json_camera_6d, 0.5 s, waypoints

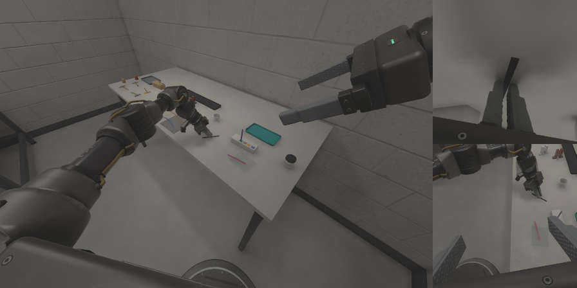R 143 -80 249, -61 13 78, 54 -65 53, 110. L -35 -50 807, 52 55 65, -15 -69 71, 7. Camera 539, 0 -72 -69
{"right": {"position": [0.143, -0.080, 0.249], "rotation": [-0.583, -0.745, -0.324, 0.542, -0.654, 0.529], "gripper": 0.110}, "left": {"position": [-0.035, -0.050, 0.807], "rotation": [-0.838, 0.470, 0.276, -0.153, -0.688, 0.709], "gripper": 0.007}}

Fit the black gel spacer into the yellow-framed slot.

{"right": {"position": [0.143, -0.081, 0.251], "rotation": [-0.583, -0.745, -0.323, 0.542, -0.653, 0.529], "gripper": 0.110}, "left": {"position": [-0.033, -0.066, 0.794], "rotation": [-0.837, 0.473, 0.276, -0.162, -0.695, 0.700], "gripper": 0.000}}
